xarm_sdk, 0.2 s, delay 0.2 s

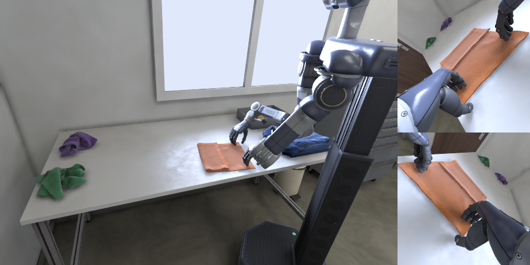R 373 -255 821, 3 3 -100, 73 68 5, 44, tips 15 18 124, 21 76 125, 4 76 125, -13 77 122, -28 79 109. L 272 -63 822, 4 1 -100, -98 -21 -4, 45, tips 15 -17 125, 21 -76 125, 4 -77 125, -13 -77 122, -27 -79 109. Base. Camera 285 961 1491, 25 -85 -46, -95 -30 4
right.set_servo_cartesian([373.2, -255.3, 820.7, 177.4, -0.1, 133.2])
right.set_gripper_position(388)
right.move_thumb(14.8, 17.6, 124.0)
right.move_index(20.8, 76.5, 125.0)
right.move_middle(3.9, 76.4, 125.1)
right.move_ring(-12.6, 76.7, 121.9)
right.move_little(-27.8, 78.9, 109.0)
left.set_servo_cartesian([272.4, -63.4, 821.9, -177.6, -0.1, -78.1])
left.set_gripper_position(395)
left.move_thumb(15.0, -17.0, 124.8)
left.move_index(20.8, -76.2, 125.2)
left.move_middle(3.9, -76.9, 125.4)
left.move_ring(-12.7, -76.8, 121.6)
left.move_little(-27.3, -78.9, 109.1)
base.move(0.0, 0.0, 0.0)

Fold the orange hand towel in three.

right.set_servo_cartesian([372.5, -255.0, 817.9, 177.4, -0.1, 133.2])
right.set_gripper_position(387)
right.move_index(20.8, 76.8, 125.1)
right.move_middle(4.0, 76.8, 125.1)
right.move_ring(-13.1, 76.5, 122.0)
right.move_little(-28.0, 78.7, 109.2)
left.set_servo_cartesian([272.6, -63.8, 818.3, -177.6, -0.1, -78.1])
left.set_gripper_position(394)
left.move_thumb(15.2, -17.2, 124.8)
left.move_index(20.8, -76.6, 125.6)
left.move_middle(4.0, -77.1, 125.1)
left.move_ring(-12.6, -76.5, 121.5)
left.move_little(-27.2, -78.7, 109.4)
base.move(0.2, 0.1, 0.0)
